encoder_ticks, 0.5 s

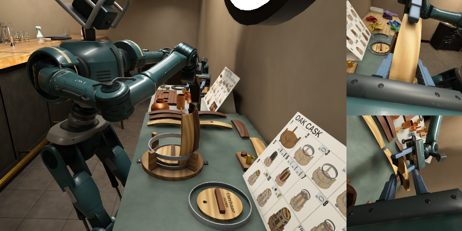R joints 86 18 -70 95 -71 55 -115, 412 141 322, -12 83 -54, -8 53 84, 35. L joints 69 83 -77 112 164 -53 92, 402 204 262, 13 -97 -21, -99 -13 0, 49. Torso joints 379. Base. Camera 705 -790 531, -35 87 -36, 92 38 4
3023,2248,1251,3133,1243,2678,743,35,2834,2992,1176,3326,3917,1448,3091,49,379,0,0,2048

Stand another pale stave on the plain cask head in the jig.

3021,2246,1251,3133,1239,2678,744,0,2834,2992,1175,3327,3917,1449,3090,40,379,0,0,2048
